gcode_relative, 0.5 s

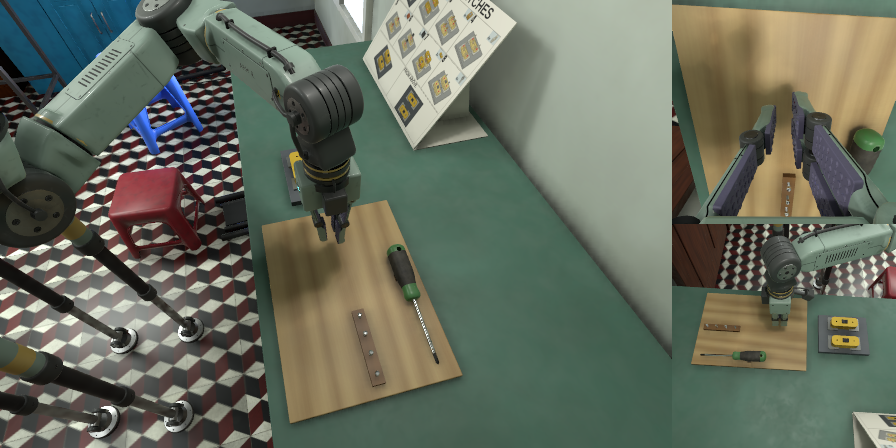R 668 -24 75, 0 0 -100, 98 17 0, 14. Camera 650 -358 552, 5 58 -81, 99 -11 -2

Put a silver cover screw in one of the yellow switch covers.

G91 G1 X27.5 Y-117.1 Z-9.5 A0.3 B-0.2 C1.9 S14.5
